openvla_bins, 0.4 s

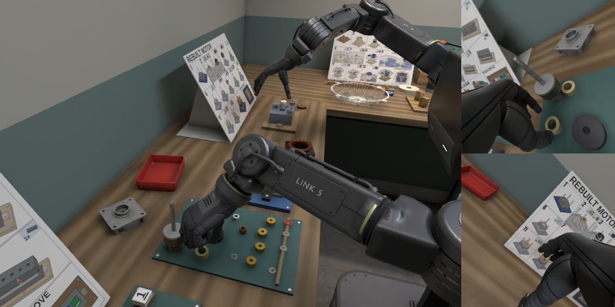R 128 -181 936, -2 86 51, -96 -16 23, 81, tips 13 -10 103, 18 89 104, 3 90 105, -11 90 102, -24 88 86. L -54 164 575, -3 86 52, 95 -14 28, 19, tips 12 -18 104, 13 -61 105, 5 -37 62, -8 -34 55, -18 -33 50. Base. Camera 482, 2 -86 -51

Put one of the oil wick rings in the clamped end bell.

128 128 128 128 128 128 255 128 128 128 128 128 128 128 128 128 128 128 128 128 128 128 128 129 129 128 128 128 59 128 128 128 128 128 128 128 128 128 128 128 128 128 128 128 128 128 128
